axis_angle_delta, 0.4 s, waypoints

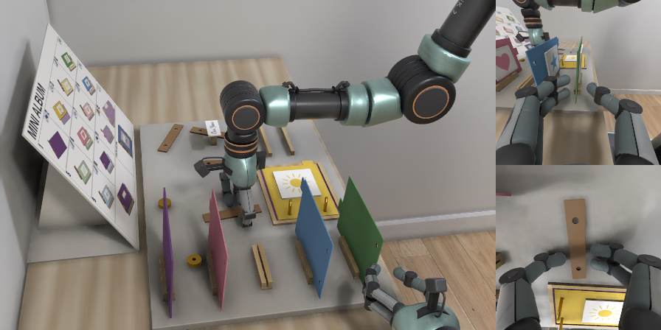R 503 -244 813, 0 0 -100, 12 -99 0, 32, tips 0 -25 130, 12 24 130, -12 24 130. L 322 27 893, 7 -98 -17, -100 -6 -8, 24, tips 0 21 145, 12 -20 146, -12 -20 147. Base. Camera 669 601 1554, -17 -79 -59, -98 18 3

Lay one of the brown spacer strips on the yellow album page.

right position: 0.0 0.0 -0.1; rotation: 0.54 0.84 0.01 0.1; gripper: 2.3; thumb: 0.0 0.4 0.0; index: 0.0 -0.5 0.0; middle: 0.0 -0.5 0.0
left position: 0.1 0.0 0.0; gripper: 2.4; thumb: 0.0 0.0 0.0; index: 0.0 0.0 0.0; middle: 0.0 -0.1 0.0
base: 0.0 0.0 0.0
